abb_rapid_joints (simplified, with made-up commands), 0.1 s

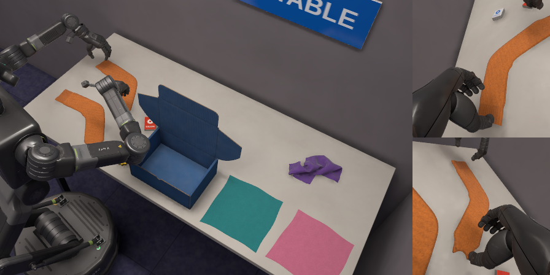R joints 69 20 -74 99 46 -72 40, 490 40 893, -1 0 -100, 81 58 -1, 52, tips 15 13 125, 21 80 126, 4 80 125, -12 81 122, -27 83 109. L joints 60 41 -37 64 79 -75 -43, 603 318 893, 0 0 -100, -65 76 0, 52, tips 15 -13 124, 22 -80 125, 4 -80 125, -12 -81 122, -27 -83 109. Torso joints 283. Base. Camera -155 -1068 2297, 45 39 -81, 69 -72 4
T_ROB_R: MoveAbsJ [69.3,20.0,-73.9,99.4,46.1,-71.8,40.5], v10, fine, tool0;
T_ROB_R: g_MoveTo 51.9;
T_ROB_R: Set_thumb [15.1,13.5,124.7];
T_ROB_R: Set_index [20.9,80.4,125.7];
T_ROB_R: Set_middle [4.2,80.3,125.5];
T_ROB_R: Set_ring [-12.1,80.9,121.6];
T_ROB_R: Set_little [-27.2,82.9,109.3];
T_ROB_L: MoveAbsJ [59.7,40.6,-37.3,63.7,78.9,-75.0,-42.7], v10, fine, tool0;
T_ROB_L: g_MoveTo 51.9;
T_ROB_L: Set_thumb [15.1,-13.4,124.2];
T_ROB_L: Set_index [21.5,-80.5,125.2];
T_ROB_L: Set_middle [4.0,-80.1,125.1];
T_ROB_L: Set_ring [-12.1,-81.0,121.5];
T_ROB_L: Set_little [-27.1,-82.9,109.1];
Set_torso [282.6];
Set_base [0.0,0.0,0.0];

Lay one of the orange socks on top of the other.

T_ROB_R: MoveAbsJ [67.7,18.8,-74.9,95.7,44.7,-68.3,38.1], v150, fine, tool0;
T_ROB_R: g_MoveTo 51.8;
T_ROB_R: Set_thumb [15.3,13.2,124.7];
T_ROB_R: Set_index [20.9,79.9,125.7];
T_ROB_R: Set_middle [4.2,80.5,125.4];
T_ROB_R: Set_ring [-12.2,80.7,121.6];
T_ROB_R: Set_little [-27.3,82.4,109.0];
T_ROB_L: MoveAbsJ [61.1,37.2,-37.7,55.1,79.6,-74.6,-50.8], v400, fine, tool0;
T_ROB_L: g_MoveTo 50.4;
T_ROB_L: Set_thumb [15.1,-13.9,124.2];
T_ROB_L: Set_index [20.5,-79.5,125.2];
T_ROB_L: Set_middle [4.0,-80.0,125.1];
T_ROB_L: Set_ring [-12.1,-81.5,121.5];
T_ROB_L: Set_little [-27.1,-82.0,109.1];
Set_base [0.0,0.1,0.0];
